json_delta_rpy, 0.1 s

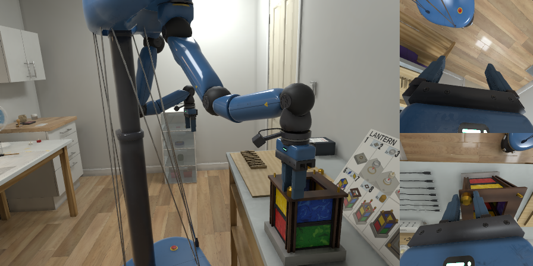R 175 -793 206, 0 0 -100, 15 99 0, 33. L 271 244 148, 0 0 -100, 0 100 0, 94. Base. Camera -248 -1283 512, 34 91 -24, 93 -36 -5

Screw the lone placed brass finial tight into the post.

{"right": {"rotation": {"roll": 0.0, "pitch": 0.0, "yaw": 11.7}}}
